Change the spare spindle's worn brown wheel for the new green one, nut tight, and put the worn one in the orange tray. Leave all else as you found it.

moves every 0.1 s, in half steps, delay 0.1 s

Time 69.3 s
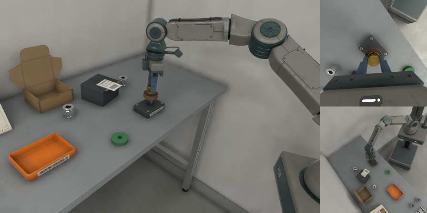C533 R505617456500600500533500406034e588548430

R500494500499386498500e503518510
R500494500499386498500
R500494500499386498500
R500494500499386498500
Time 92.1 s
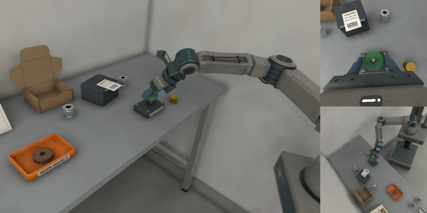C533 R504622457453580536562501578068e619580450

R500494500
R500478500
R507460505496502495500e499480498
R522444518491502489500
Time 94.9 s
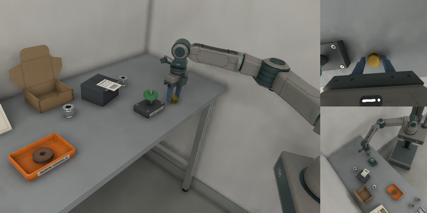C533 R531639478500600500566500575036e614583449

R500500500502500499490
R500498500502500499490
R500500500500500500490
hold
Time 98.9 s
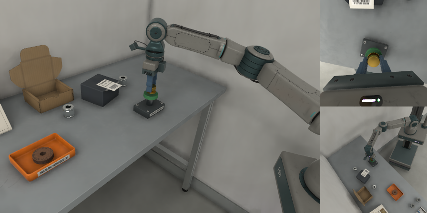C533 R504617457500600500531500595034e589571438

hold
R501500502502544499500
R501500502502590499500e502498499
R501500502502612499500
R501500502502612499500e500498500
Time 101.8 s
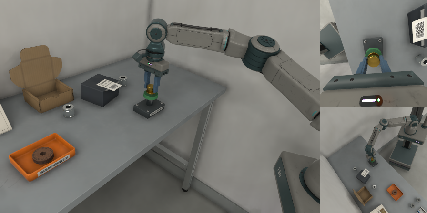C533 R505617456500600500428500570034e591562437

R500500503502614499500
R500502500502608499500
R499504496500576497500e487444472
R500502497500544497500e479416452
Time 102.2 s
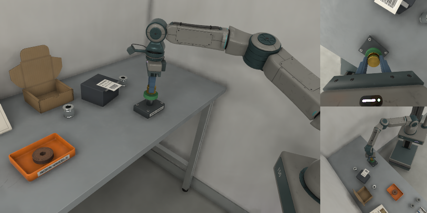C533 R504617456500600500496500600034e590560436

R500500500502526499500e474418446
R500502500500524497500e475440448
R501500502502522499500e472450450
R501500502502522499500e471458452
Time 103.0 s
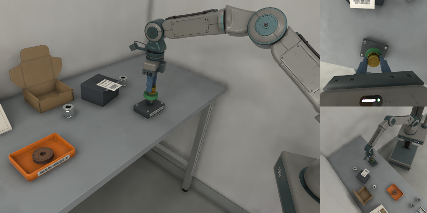C533 R504617456500600500530501595034e580538417

R500498500502514499500
hold
hold
R501498502502500499511
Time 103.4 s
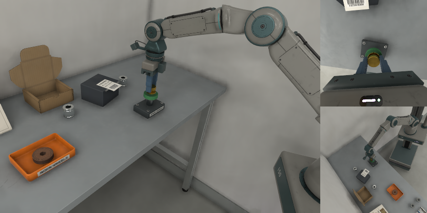C533 R504617456500600500539501592034e577536412

hold
hold
hold
R500500500500492500500
R500500500500456500500
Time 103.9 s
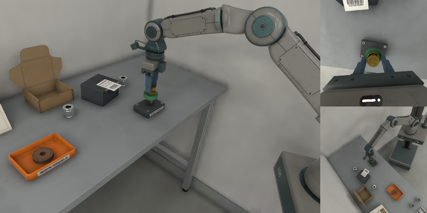C533 R504617457500600500539500592045e576536412

R500500500500416500500
R500502500497392500500
R502500499497388500500
R500500500500388500500
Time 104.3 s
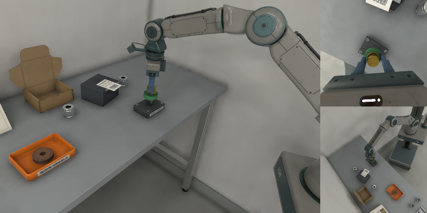C533 R504617456500600500492500600045e578536414

R500498497500386500500
R502500499500386500500e516510523
R501500502497388500500
R501500502497388500500
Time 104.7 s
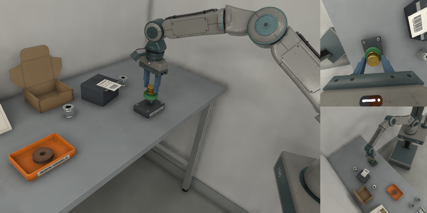C533 R504617456500600500423500563045e580538417

R499500498500388500500
R499500498500386500500
R500500500500386500500e512514521
R501500502497388500500
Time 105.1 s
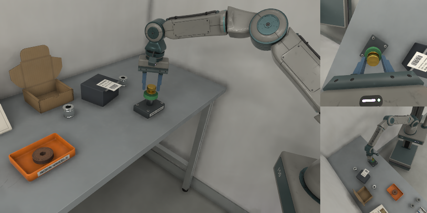C533 R504617456500600500401500489045e582540420

R502502499497388500500
R500500500500388500500
R499500498500386500500e511516517
R501500502500386500500
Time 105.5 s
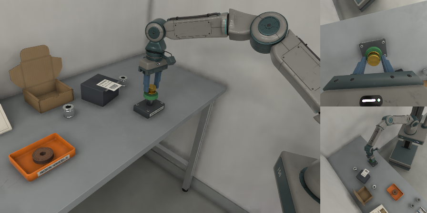C533 R505617456500600500430500428045e585542424

R501500502499388498500
R502500499500388500500
R500500497498388501500e510514515
R502500499500386500500
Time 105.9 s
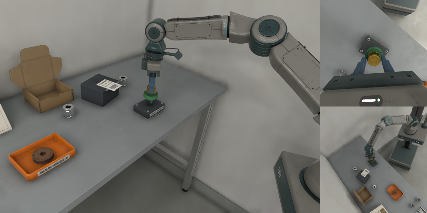C533 R505617456500600500513500401045e586545427

R500500500499386498500
R499500498500388500500e507520515
R500500500498388501500
R501502502498388501500
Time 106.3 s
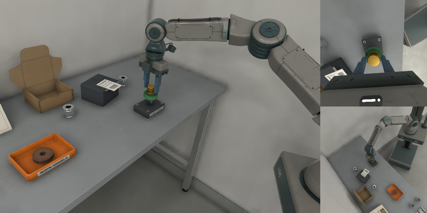C533 R505617456500600500580500440045e588549430

R500500500500386500500
R502500499500386500500e503514510
R500500500500388500500
R500500500500388500500
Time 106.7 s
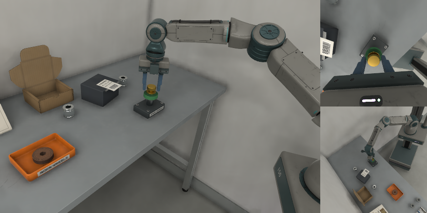C533 R505617456500600500599500515045e589552432

R500500500500386500500e500518510
R502500499499386498500
R501500502499394498500
R499500498498432501500
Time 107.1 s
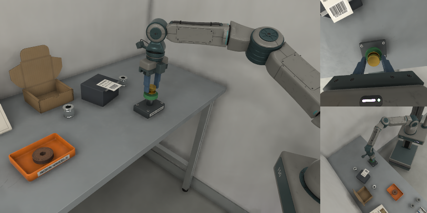C533 R505617456500600500558500581045e590555434

R499500498498472501500
R500500500500496500500
R500500500500500500460
R500498500500502500460
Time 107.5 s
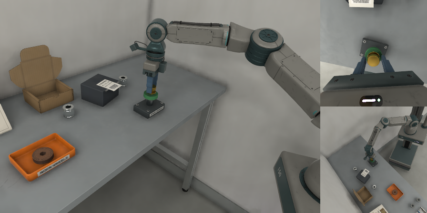C533 R505617456500600500531500595045e590556434

R500498500500500500466
hold
R500498500500508500500
R500500500500546500500e500500500
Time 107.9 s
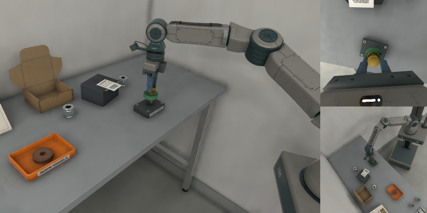C533 R505617456500600500531500595034e590556434

R500500500500586500500
R500500500502608499500
R500500500502612499500e498486491
R500500500502612499500
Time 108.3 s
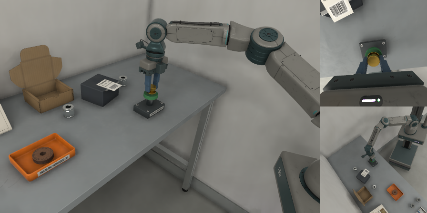C533 R505617456500600500572500569034e589554433

R500498500502612499500
R500498500502614499500e497484490
R500498500502614499500
R500498500502614499500
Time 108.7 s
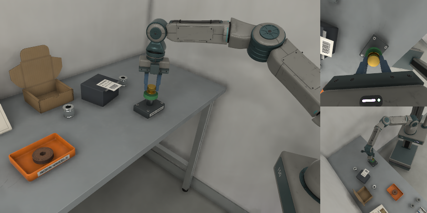C533 R505617456499600499600501497034e589551432

R500498500503612497500e493486488
R500498500502612499500
R500498500502614499500
R500498500502614499500
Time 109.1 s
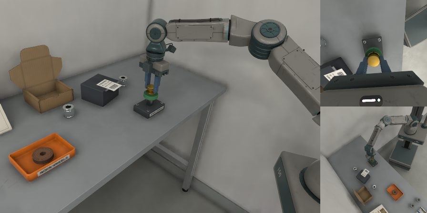C533 R505617456500600500568500427034e588548430

R500498500502614499500e493486488
R500498500502612499500
R500498500502612499500
R500498500502612499500
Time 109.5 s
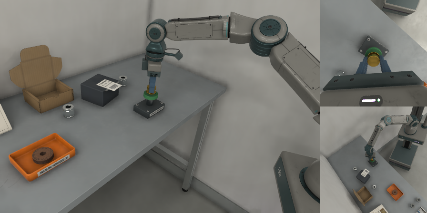C533 R505617456500600500495500400034e587545427

R500498500502614499500
R501498502502614499500e490488485
R501498502502614499500
R501498502502614499500
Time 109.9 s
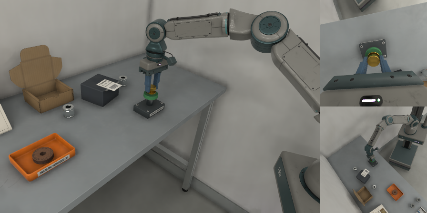C533 R505617456499600499425499434034e585542424

R501498502502612499500e488486482
R501498502502612499500
R501498502502614499500
R501498502502614499500e486490483
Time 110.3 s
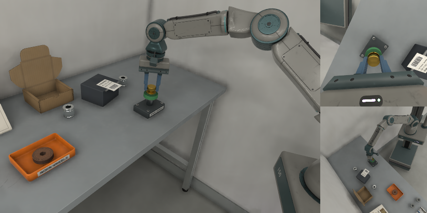C533 R505617456499600499400499507034e583539420

R501498502500612497500
R501498502500612497500
R501498502500614497500e485494481
R501498502500614497500
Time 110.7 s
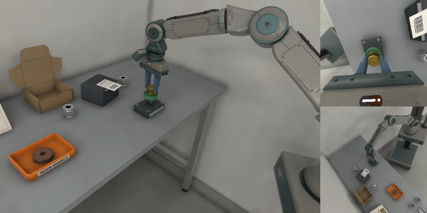C533 R505618456499600500428500570034e580537417

R500498500502612499500
R500496500502612499500
R500496500502606499500e487498485
R501496502502570499500
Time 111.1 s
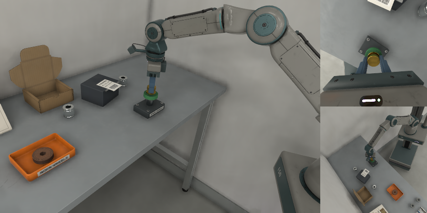C533 R505618456499600500510500600034e577535412

hold
hold
hold
R501496502502500499511
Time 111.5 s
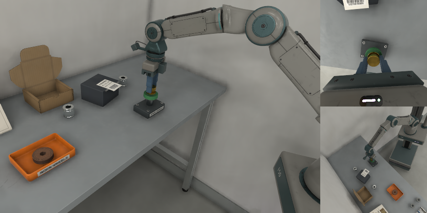C533 R505618456499600500539500592034e577535412

hold
hold
hold
R500502500499476498500
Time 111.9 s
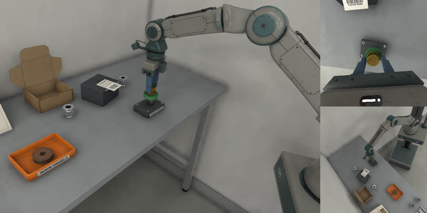C533 R505617456500600500540500592045e577535411

R500502500499434498500
R500502500500400500500
R499500498498388501500
R500500497498388501500
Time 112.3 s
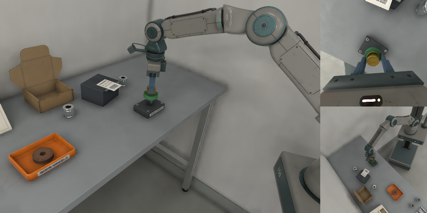C533 R505617456500600500491500600045e578536413

R500500500499388498500e516510523
R500500500499386498500
R501500502497386500500
R500500500498388501500
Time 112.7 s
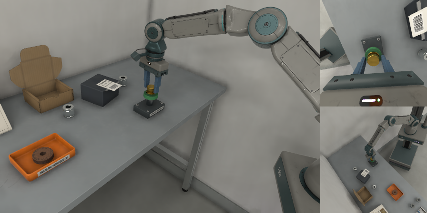C533 R505617456500600500423500563045e580538417

R500500500500388500500
R500500500500388500500e514514520
R500500500499386498500
R503500500497386500500
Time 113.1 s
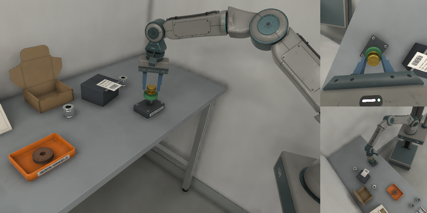C533 R505617456500600500401500490045e583539420

R499500498498388501500
R500500500500388500500e512514518
R499500498500388500500
R500502500499388498500
